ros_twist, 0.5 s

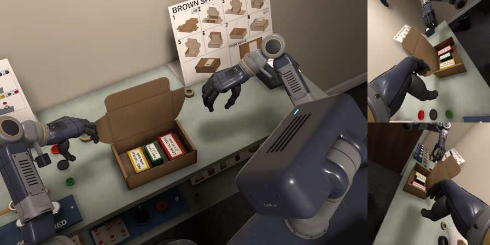R 511 -171 953, 5 20 -98, 23 95 20, 38, tips 15 20 124, 21 74 126, 4 74 126, -13 74 122, -27 76 110. L 570 241 952, 5 -20 -98, -22 95 -21, 62, tips 15 -8 124, 21 -85 125, 4 -85 125, -13 -86 122, -28 -88 109. Base. Camera -99 283 1758, 57 -31 -76, -50 -87 -2

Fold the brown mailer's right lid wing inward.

right_twist: {linear: {x: 0.036, y: 0.006, z: -0.013}, angular: {x: 0.20, y: 0.26, z: -0.44}}
right_gripper: {position: 0.037}
right_thumb: {thumb_x: 0.000, thumb_y: 0.002, thumb_z: 0.000}
right_index: {index_x: 0.000, index_y: -0.002, index_z: 0.000}
right_middle: {middle_x: 0.000, middle_y: 0.000, middle_z: 0.000}
right_ring: {ring_x: 0.000, ring_y: -0.002, ring_z: 0.000}
right_little: {little_x: 0.000, little_y: 0.000, little_z: 0.000}
left_twist: {linear: {x: 0.006, y: 0.032, z: 0.046}, angular: {x: -0.01, y: 0.06, z: 0.12}}
left_gripper: {position: 0.038}
left_thumb: {thumb_x: 0.000, thumb_y: -0.027, thumb_z: 0.000}
left_index: {index_x: 0.000, index_y: 0.024, index_z: 0.000}
left_middle: {middle_x: 0.001, middle_y: 0.026, middle_z: -0.001}
left_ring: {ring_x: 0.002, ring_y: 0.026, ring_z: 0.000}
left_little: {little_x: 0.000, little_y: 0.021, little_z: -0.001}
cmd_vel: {linear: {x: 0.000, y: 0.000}, angular: {z: 0.000}}
